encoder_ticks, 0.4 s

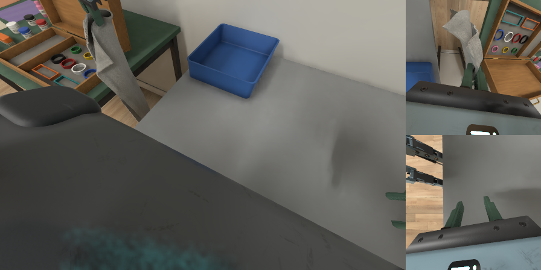R joints 115 82 -93 118 115 -73 -68, 387 -315 141, -8 49 -87, 99 17 0, 47. L joints 150 79 -105 108 -102 104 22, 458 519 292, 22 34 -92, 0 94 35, 6. Torso joints 414. Base. Head 29 60. Camera 170 33 504, 44 24 -87, 48 -88 0
3351,2978,987,3391,3362,1213,1271,47,3757,2942,856,3282,888,3228,2301,6,414,0,0,2048,2372,2733

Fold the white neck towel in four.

3352,2983,988,3396,3361,1214,1271,47,3760,2945,858,3288,888,3231,2303,7,414,49,8,2048,2371,2732
